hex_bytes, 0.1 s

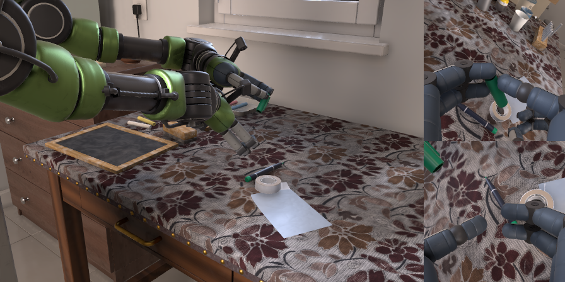R 71 326 829, 59 70 41, 31 28 -91, 14, tips 0 -16 128, 12 15 130, -12 15 130. L 119 250 882, 82 37 -44, -33 -32 -89, 3, tips 0 11 129, 12 -7 130, -12 -11 130. Camera 418, 0 37 93, 100 1 0

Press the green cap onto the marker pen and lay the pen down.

8057F88237F97AB7CAC508008008008008008008008008008287B678B800800800FFF800800800800800800800800800
